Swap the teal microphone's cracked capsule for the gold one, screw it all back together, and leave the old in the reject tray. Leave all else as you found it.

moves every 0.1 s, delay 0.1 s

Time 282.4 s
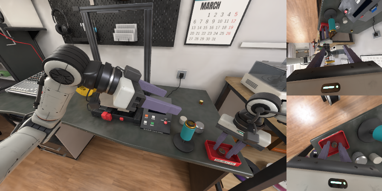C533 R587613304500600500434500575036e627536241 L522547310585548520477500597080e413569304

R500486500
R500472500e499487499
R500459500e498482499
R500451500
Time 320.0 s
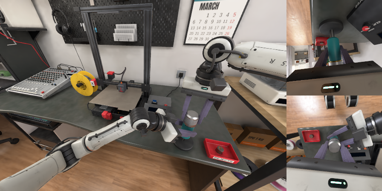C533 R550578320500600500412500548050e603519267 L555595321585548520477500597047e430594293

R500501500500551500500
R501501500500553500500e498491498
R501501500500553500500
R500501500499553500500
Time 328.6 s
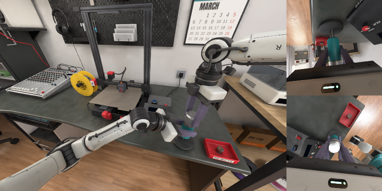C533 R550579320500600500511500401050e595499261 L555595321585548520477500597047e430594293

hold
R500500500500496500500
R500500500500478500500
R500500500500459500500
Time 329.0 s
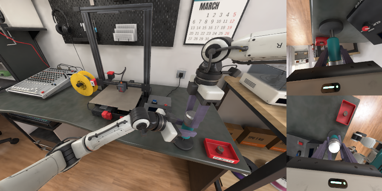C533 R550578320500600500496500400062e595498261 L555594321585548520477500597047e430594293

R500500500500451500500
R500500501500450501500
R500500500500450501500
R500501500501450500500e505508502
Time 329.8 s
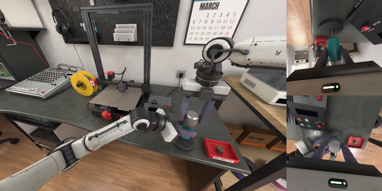C533 R550578320500600500597500476062e600508264 L555595321585548520477500597047e430594293

R501500500500450500500e503507502
R500500500500450500500
R500500500500450500500
R500501500500450500500
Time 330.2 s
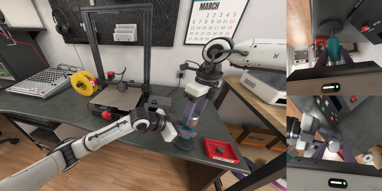C533 R550579320500600500581500559062e601511265 L555595321585548520477500597047e430594293

R500501500500449500500e502506501
R499500500500449500500
R500500500500450500500
R501500500500450500500
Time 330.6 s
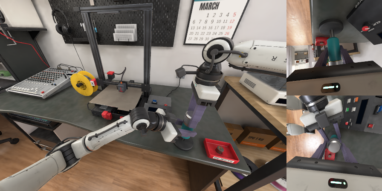C533 R550579320500600500517500599062e602515266 L555595321585548520477500597047e430594293

R500500500500450500500
R500500501500450500500e500505502
R500500500500449500500
R500500500500449500500
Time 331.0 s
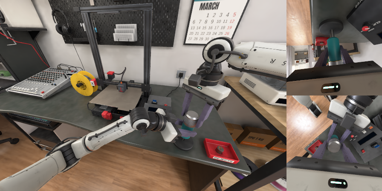C533 R550578320500600500443500582062e603518267 L555595321585548520477500597047e430594293

R500501500500450500500
R500501500500454500500
R500500500500471500500
R500500500500490500500
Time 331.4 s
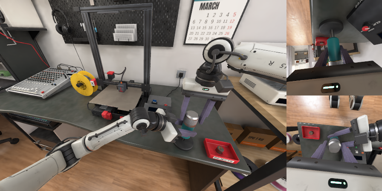C533 R550579320499600500404499529062e603521268 L555594321585548520477500597047e430594293

R500500500
R500500500500500500476
Re499496500
hold
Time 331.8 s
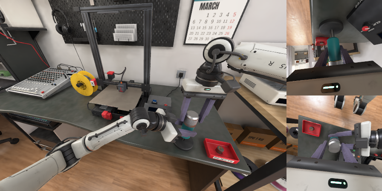C533 R550578320499600500401499512062e603522268 L555594321585548520477500597047e430594293

hold
hold
hold
R500500500500523500500
R500500500500545500500
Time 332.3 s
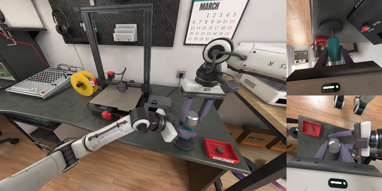C533 R550579320499600500401499512050e603521268 L555595321585548520477500597047e430594293

R501500500499551500500
R501500500499552500500e498492498
R501500500499552500500
R500500500499552500500
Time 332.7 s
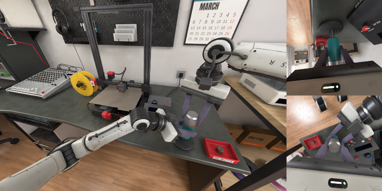C533 R550579320499600500435499576050e603519267 L555595321585548520477500597047e431594293

R500500500499552500500
R500500500499552500500e498491498
R500500500499552500500
R500500499499552500500
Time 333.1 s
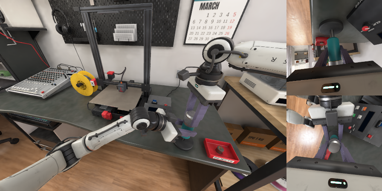C533 R550579320500600500508500600050e602515266 L555595321585548520477500597047e431594293

R500500499499552500500
R500500500499553500500
R500500500499553501500e497490497
R500500500500552501500
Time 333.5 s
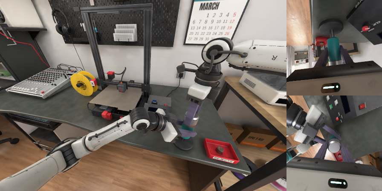C533 R550579320500600500578499563050e601512265 L555595321585548520477500597047e431594293

R500500500500552501500
R500500500500552501500
R500500500500552501500
R500500500500552501500e496489496
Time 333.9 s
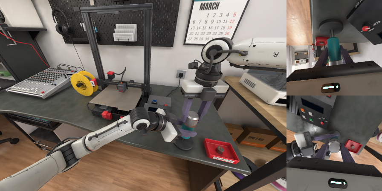C533 R550579320500600500599500488050e600508264 L555595321585548520477500597047e431594293

R500500500500552501500
R500500500500551501500
R500500500500544501500
R500500500500536501500
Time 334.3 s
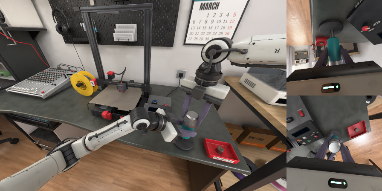C533 R550579320500600500561500421050e598503263 L555595321585548520477500597047e431594293

R500500500500533500500
R500500500500531500500e496491496
R500500500500520501500
hold
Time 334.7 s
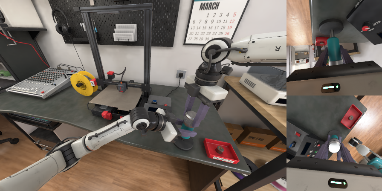C533 R550579320500600500516500401051e596500262 L555595321586548519478500598046e430593293

hold
R501500500500503500516 L500500501500498500517
hold
hold
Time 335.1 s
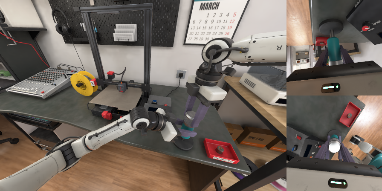C533 R549579320499600500511500401050e596500261 L555595321586548519479500598047e430593293

hold
hold
hold
R500498500500500500503 L499499499500499500504
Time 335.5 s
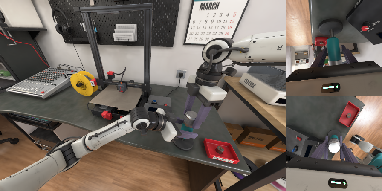C533 R550579320499600500509500400066e596500261 L555595321585548520477500597064e430593293

R500491500 L492492497
R499482500500500500506 L483484496500500500507
R499473500 L476476494
R500467500500500499506 L471472493500500500506
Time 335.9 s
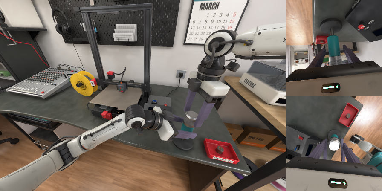C533 R550573320499600500509500400075e595499261 L550590320585548521477500597075e428593293

R500465500 L469470492
R500464500500500500506 L469470492500500500506
R500466500 L470471492
R500469500500500500503 L471472493500501500503
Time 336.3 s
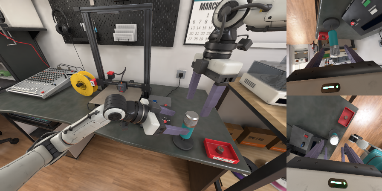C533 R550558320500600500508500400087e593494258 L536577316585548521476500597087e418587295

R500475500 L477477495
R500482500 L484484496
R500491500 L492492498
L497497499
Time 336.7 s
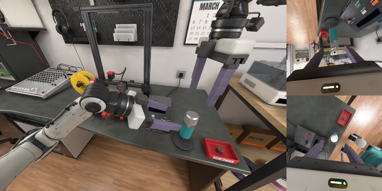C533 R550548320500600500508500400090e590491257 L527568314585548521477499597090e410582296

hold
hold
hold
hold
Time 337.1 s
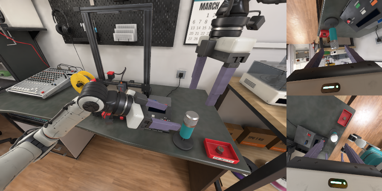C533 R550548320500600500508500400090e590491257 L527567314585548520477500597090e410581296

hold
hold
hold
hold
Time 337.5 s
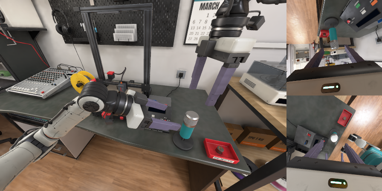C533 R550548320500600500508500400090e590491257 L527567314585548520477500597090e410581296

done
